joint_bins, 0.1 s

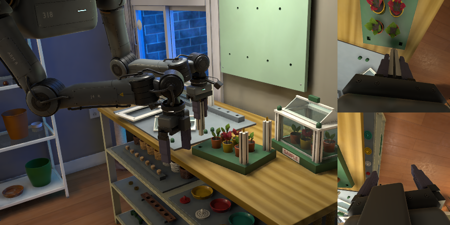R joints 16 -10 -30 79 -2 -98 34, 463 22 176, 0 0 -100, 0 -100 0, 94. L joints -12 13 1 108 64 -104 104, 323 383 155, 0 0 -100, -24 -97 0, 27. Torso joints 654. Base. Camera 1068 -785 643, -58 75 -32, 80 59 -7

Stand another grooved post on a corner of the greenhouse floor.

128 128 128 128 128 128 128 255 130 123 126 124 129 134 129 3 128 128 128 128
